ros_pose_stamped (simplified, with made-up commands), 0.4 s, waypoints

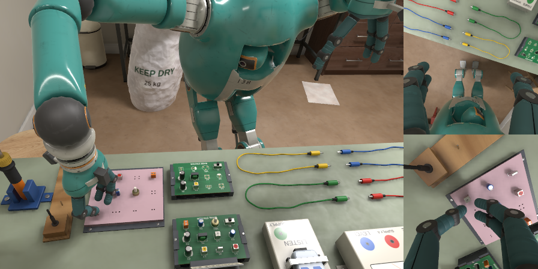R 454 -556 51, -7 3 -100, -75 66 7, 12, tips 0 -15 146, 12 14 146, -12 13 146. L 439 -3 297, 0 0 -100, 0 -100 0, 126, tips 0 75 145, 12 -74 147, -12 -74 147. Camera 815 -505 547, -67 32 -68, 37 93 7
right_pose: {position: {x: 0.4538, y: -0.5556, z: 0.0513}, orientation: {x: 0.410, y: -0.911, z: -0.027, w: 0.025}}
right_gripper: {position: 0.0117}
right_thumb: {thumb_x: 0.0000, thumb_y: -0.0151, thumb_z: 0.1456}
right_index: {index_x: 0.0115, index_y: 0.0140, index_z: 0.1464}
right_middle: {middle_x: -0.0115, middle_y: 0.0134, middle_z: 0.1460}
left_pose: {position: {x: 0.4392, y: -0.0026, z: 0.2970}, orientation: {x: 1.000, y: 0.000, z: 0.000, w: 0.000}}
left_gripper: {position: 0.1261}
left_thumb: {thumb_x: 0.0000, thumb_y: 0.0751, thumb_z: 0.1454}
left_index: {index_x: 0.0115, index_y: -0.0740, index_z: 0.1466}
left_middle: {middle_x: -0.0115, middle_y: -0.0740, middle_z: 0.1466}

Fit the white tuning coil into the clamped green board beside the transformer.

right_pose: {position: {x: 0.4542, y: -0.5605, z: 0.0335}, orientation: {x: 0.411, y: -0.911, z: -0.025, w: 0.025}}
right_thumb: {thumb_x: 0.0000, thumb_y: -0.0152, thumb_z: 0.1456}
right_index: {index_x: 0.0115, index_y: 0.0148, index_z: 0.1463}
right_middle: {middle_x: -0.0115, middle_y: 0.0137, middle_z: 0.1461}
left_pose: {position: {x: 0.4391, y: -0.0025, z: 0.2970}, orientation: {x: 1.000, y: 0.000, z: 0.000, w: 0.000}}
